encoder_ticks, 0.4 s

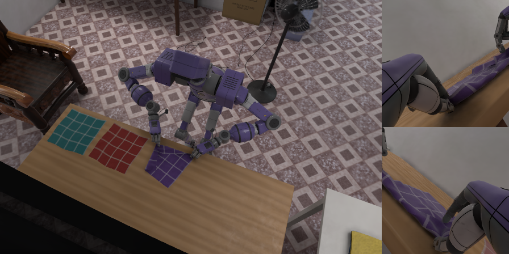R joints 41 66 -47 144 -15 -38 67, 421 -103 826, 49 29 -82, 70 43 57, 16, tips 16 25 124, 15 69 125, 6 43 74, -10 40 66. L joints 17 62 -27 137 -43 -19 87, 417 114 820, 57 -42 -71, -61 35 -71, 0, tips 14 -40 126, 17 -50 125, 7 -45 63, -10 -44 56. Torso joints 328. Base. Camera 995 343 2184, -48 -20 -86, -41 91 1
2514,2804,1515,3681,1878,1616,2809,16,16,25,124,15,69,125,6,43,74,-10,40,66,2245,2752,1736,3609,1564,1828,3044,0,14,-40,126,17,-50,125,7,-45,63,-10,-44,56,328,0,0,2048

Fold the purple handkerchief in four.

2501,2795,1512,3666,1861,1626,2814,19,15,21,125,14,70,125,6,43,74,-10,41,66,2232,2729,1741,3589,1552,1847,3038,0,16,-57,119,19,-36,120,7,-44,63,-10,-43,56,336,0,0,2048
